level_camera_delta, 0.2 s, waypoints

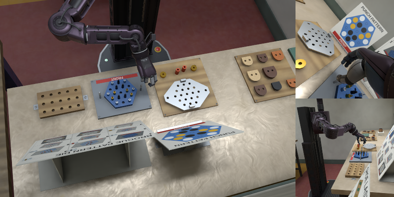R 94 1010 557, 2 100 -6, 51 -7 -86, 30, tips 12 18 104, 20 61 105, 5 61 105, -8 34 53, -18 33 49. Base. Camera 1908, 8 90 42, 100 -9 0

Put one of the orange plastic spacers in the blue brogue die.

R548499531502485500500t500500500i500499500m500500500r500500502l500500501 B500500500
